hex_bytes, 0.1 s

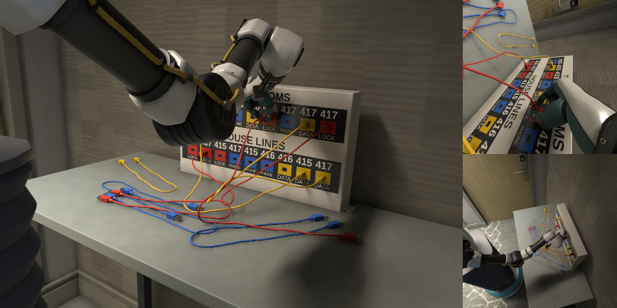R 85 151 945, 37 77 52, -82 0 57, 3, tips 18 33 124, 19 57 126, 7 45 63, -10 43 56, -22 42 51. Base. Camera 1219, 1 26 97, 100 -3 0

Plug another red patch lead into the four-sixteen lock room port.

800800800800800800FFF800800800800800800800800800800800800800800800800800800
